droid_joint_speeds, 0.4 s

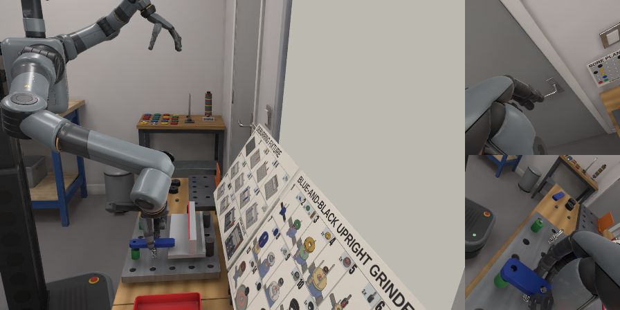R joints -16 71 7 68 113 -84 -108, 302 -618 904, 0 -1 -100, 31 95 -1, 22, tips 16 28 123, 25 67 124, 6 67 124, -13 42 57. L joints 101 57 -54 96 -100 99 -121, 512 32 1384, 0 0 -100, -100 0 0, 96, tips 17 13 122, 29 -106 123, 6 -107 125, -18 -107 121. Torso joints 779. Base. Camera 159 -1385 1412, 41 85 -32, 91 -42 4

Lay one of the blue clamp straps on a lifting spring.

[0.05, -0.04, -0.04, -0.05, -0.04, 0.01, -0.03, 0.93, 0.000, 0.000, 0.000, 0.000, 0.000, 0.000, 0.000, 0.000, 0.000, 0.000, 0.000, 0.000, 0.00, 0.00, 0.00, 0.00, 0.00, 0.00, 0.00, 0.00, 0.000, 0.000, 0.000, 0.000, 0.000, 0.000, 0.000, 0.000, 0.000, 0.000, 0.000, 0.000, 0.000, 0.000, 0.000, 0.000]
